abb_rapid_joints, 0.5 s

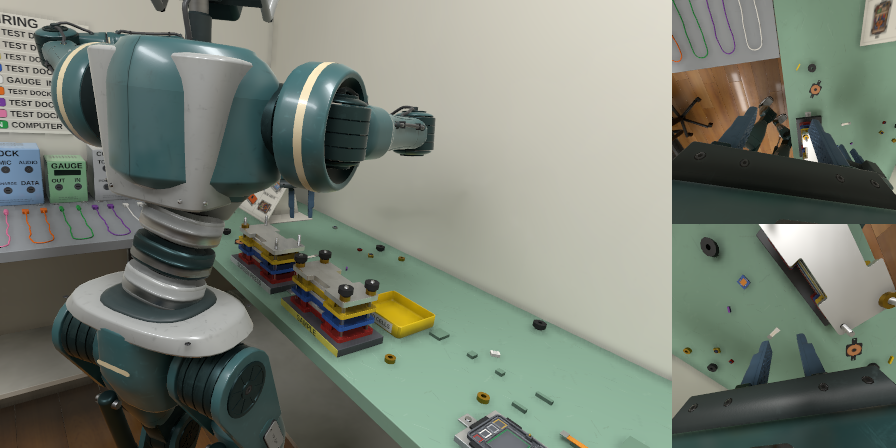R joints 88 11 -97 90 -96 84 -132, 448 11 959, 7 -4 -100, -53 85 -7, 36. L joints 125 65 -109 112 107 -97 -96, 400 309 1128, 1 0 -100, 64 -77 0, 72. Torso joints 441. Base. Camera -527 -470 1269, 89 35 -29, 39 -91 11
T_ROB_R: MoveAbsJ [88.4,11.3,-97.0,90.4,-96.2,84.0,-132.3], vmax, fine, tool0;
T_ROB_R: g_MoveTo 35.9;
T_ROB_L: MoveAbsJ [124.6,65.5,-109.0,111.5,107.1,-96.7,-95.8], vmax, fine, tool0;
T_ROB_L: g_MoveTo 72.5;
Set_torso [441.4];
Set_base [0.0,0.0,0.0];

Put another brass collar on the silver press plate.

T_ROB_R: MoveAbsJ [84.8,21.5,-99.5,80.1,-103.0,77.4,-122.3], vmax, fine, tool0;
T_ROB_L: MoveAbsJ [124.6,65.4,-109.0,111.5,107.1,-96.7,-95.7], vmax, fine, tool0;
